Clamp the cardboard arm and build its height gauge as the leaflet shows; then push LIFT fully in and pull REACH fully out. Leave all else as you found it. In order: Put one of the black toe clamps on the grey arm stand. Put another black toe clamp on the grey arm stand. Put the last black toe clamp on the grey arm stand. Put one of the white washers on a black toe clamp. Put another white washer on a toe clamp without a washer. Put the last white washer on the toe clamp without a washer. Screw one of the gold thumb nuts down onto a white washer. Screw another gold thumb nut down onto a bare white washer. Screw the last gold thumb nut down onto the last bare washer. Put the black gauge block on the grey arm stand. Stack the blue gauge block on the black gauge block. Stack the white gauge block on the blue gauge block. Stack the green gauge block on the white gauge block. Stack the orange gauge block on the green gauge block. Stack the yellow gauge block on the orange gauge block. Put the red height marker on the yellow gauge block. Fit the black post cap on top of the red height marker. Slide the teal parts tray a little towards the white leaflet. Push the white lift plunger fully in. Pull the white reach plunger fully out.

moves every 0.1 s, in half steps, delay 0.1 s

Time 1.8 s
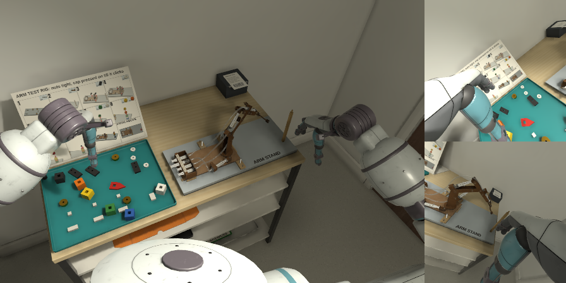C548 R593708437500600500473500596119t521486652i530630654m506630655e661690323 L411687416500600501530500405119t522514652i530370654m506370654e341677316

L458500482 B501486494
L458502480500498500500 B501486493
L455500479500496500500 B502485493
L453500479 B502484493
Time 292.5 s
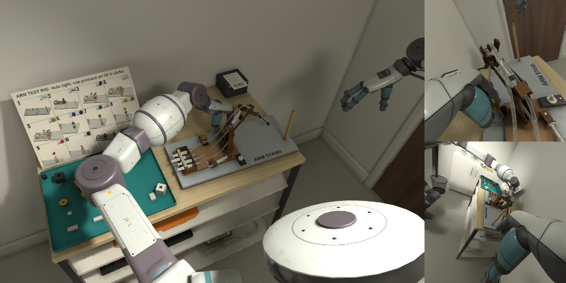C548 R650695475500600500400500500119t521486652i530630654m506630655e691638370 L519732479511598487420501439017t524463653i533427653m509425653e428683378

L506500507498572499500t498493498i500501500m500502499e580508553
L506500507498546499500t500500499i499500500m500501500
L504500506500524500500t500501500m500499500
L503500503i500499500
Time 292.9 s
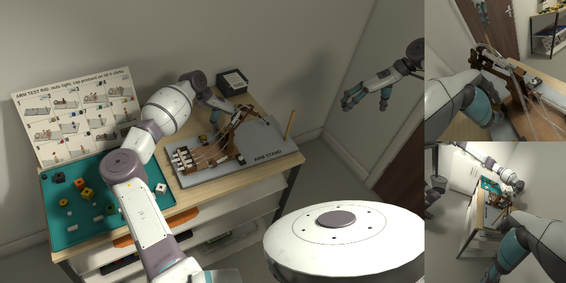C548 R650695476500600500400500500119t521486652i530630654m506630655e691638371 L519732480505598483402501478020t525466653i533426654m509425653e441686387

Lt499499500m500498500
Lt499499500i500498500m500498500
Lt499500499i500498500m500498500
L499500502500482500500t498499499
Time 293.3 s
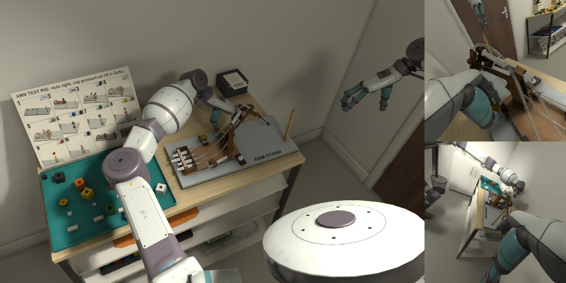C548 R650695476500600500400500500119t521486652i530630654m506630655e691638370 L520732480504598483402501480023t525468654i533425654m509423653e443686388

L497500501500446500500
L494500498500424500500e419484449
L496498494501422498500
L500498496502428496500t500498500e441466458
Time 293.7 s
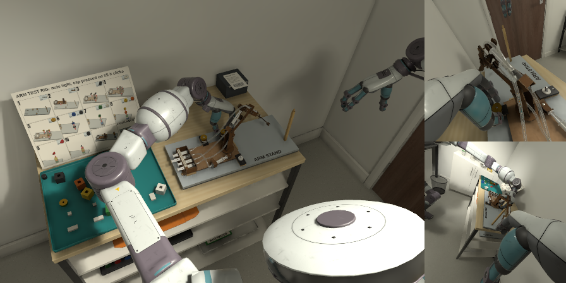C548 R650695476500600500400500500119t521486652i530630654m506630655e691639371 L519732480510598485418499443025t523468653i533423654m509422653e433684382

L502500496502432496500t501498500
L499500497503434499500
L500500496502436501500
L499498497502446501500t498500500i501499501m500501501
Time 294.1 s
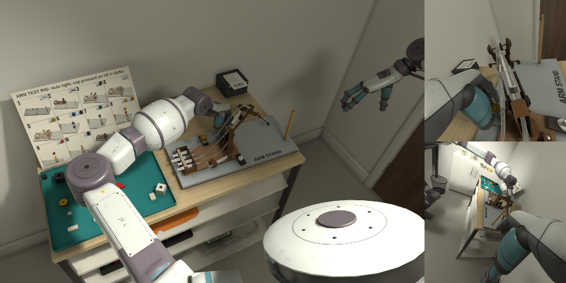C548 R650695476500600500400500500119t521486652i530630654m506630655e691638370 L519732480518598492457501410024t523467653i533423654m509422653e423677374

L501500498502464501500t499493499i501500500m500501500e495482496
L500500500500494500500t500482496i499505499m500506498
L501500503500532500500t502473492i498511497m500510496
L500500506500556500500t502476492i498508497m500509496
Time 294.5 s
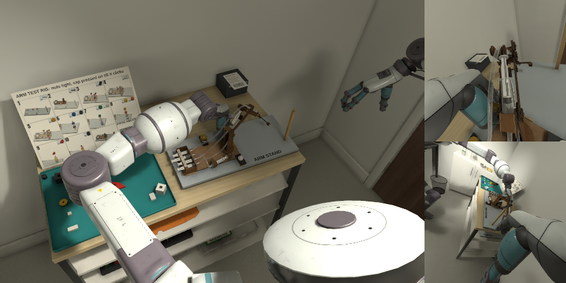C548 R650695475500600500400500500119t521486652i530630654m506630655e691639371 L519732479519598495472501404019t522464653i533425653m509424653e422673373

L501500507500562500500t501478494i499507498
L503498508500564500500t500481495i499506498m499507498
L506498507501570498500t498482495m499506498e545554534
L506498507501576498500t498484496i500504499m500504499
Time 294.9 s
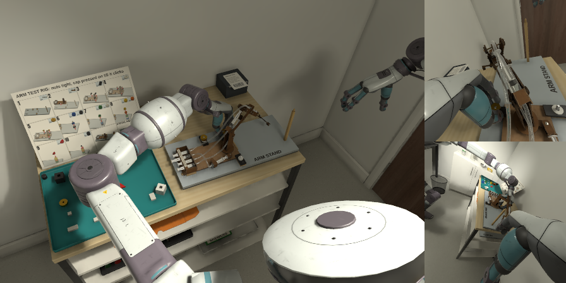C548 R650695475500600500400500500119t521486652i530630654m506630655e691638370 L519732480514598488432501427017t524463653i533426653m508426653e425679376

L506500507500582500500t497486496i500503499m500502499
L508500508500576500500t498492498i500502500
L506498507498552499500t499499500i499501500m500501500
L504498506498514499500t499500500i499500500m499500500
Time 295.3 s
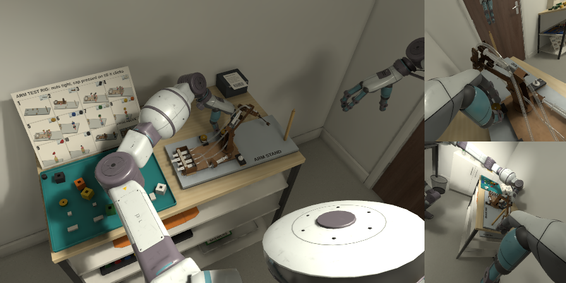C548 R650695475500600500400500500119t521486652i530630654m506630655e691638370 L519732480506598483404501473018t525465653i533426654m508426653e439688385

L501500503500464500500t499500499i499499499m500499500e462492478
L498500499500432500500t499499499m500498500
L494500498501424498500i500498500m500498500
L499500497501426498500t501499500i500498500m500497500e438468457
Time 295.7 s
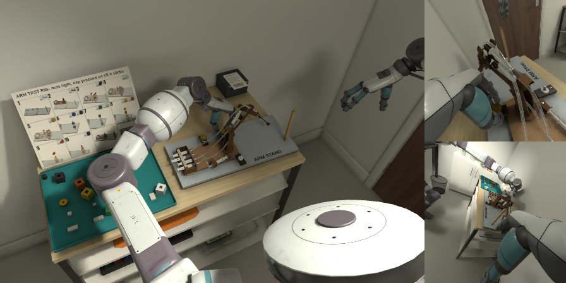C548 R650695476500600500400500500119t521486652i530630654m506630655e691638371 L519732480510598484416500445023t523468653i532425653m508425653e434686382

L502498496501430498500
L502498496503434499500
L500500496502436501500
L497500497502442501500t498498500i501498502m501500502
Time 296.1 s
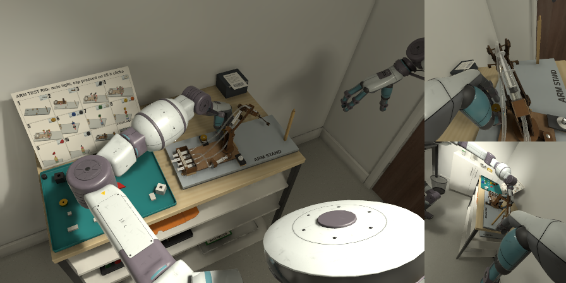C548 R650695475500600500400500500119t521486652i530630654m506630655e691638370 L519732480517598492455501411025t524468653i533423653m508422653e424679375

L499500497503460499500t498496499i501496501m501498501
L500500500500488500500t499488497i500501499m500502499
L501500503499524502500t501479494i499507497m500507496e505500504
L502500505500552500500t502473492i499511497m499510496
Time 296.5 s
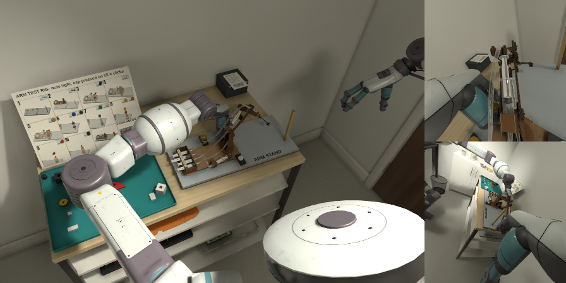C548 R650695475500600500400500500119t521486652i530630654m506630655e691638371 L519732479519598495473501404022t522465653i533422653m509423653e422676373

L501500507500562500500t502471490i499510497m500510496
L503498508501564498500i499507498
L505498509501566498500t500474491i499507498m500509497
L505498509500570500500t499476493i499506499m499507498e553528539
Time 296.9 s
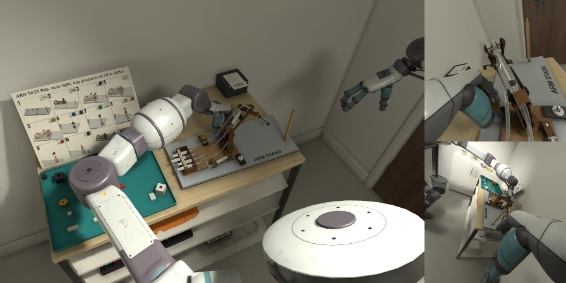C548 R650695475500600500400500500119t521486652i530630654m506630655e691638370 L519732479515598488434501425016t524462653i533426653m509425652e425681375

L508498508500578500500t498478493i499505499e572520551
L508498508500580500500t498484495i499503499m500504498e585512557
L508500508498560499500t499495498i500501499m501501499e571504542
L507498505498528499500t499500500i500500499m501500500
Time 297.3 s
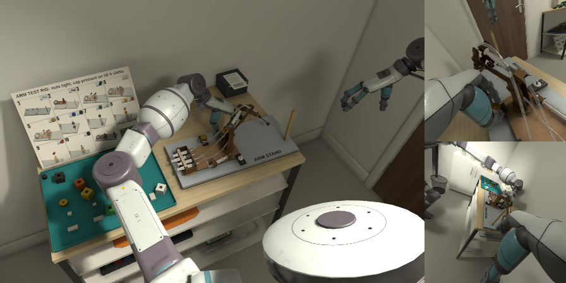C548 R650695475500600500400500500119t521486652i530630654m506630655e691638370 L519732480506598483404501471017t526463653i533425653m508426653e438686384

L503498503500480500500t499500500i500499500m500499500
L501498503500438500500m500498500
L496498498500422500500t499498499i500498500m500498500e425480452
L497500497501424498500m500498500
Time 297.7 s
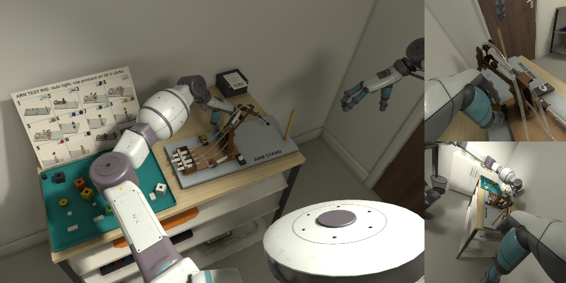C548 R650695476500600500400500500119t521486652i530630654m506630655e691638371 L519732480509598484414500449022t525467654i533424653m509424652e435686383

L502500496503430499500e447464461
L502500496503434499500t501497499
L499498497503436499500i500501500
L499500497501438498500t497499500i501495502m500498502e484468487
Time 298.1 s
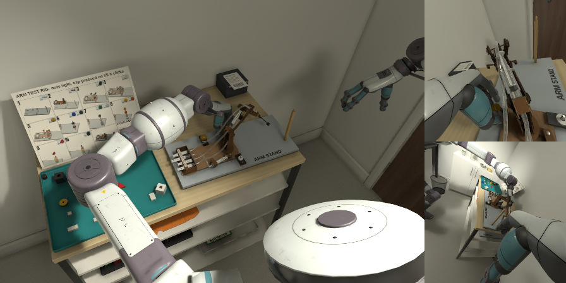C548 R650695475500600500400500500119t521486652i530630654m506630655e691638370 L519732480517598491451500413023t525466653i533423653m509423652e424678375

L501498498501454498500t497500500i501499502m500500502
L500500500502476501500
L501502503501514503500t500496500i499500500m500500499
L501502503499546502500t501487497i499503498m500503498
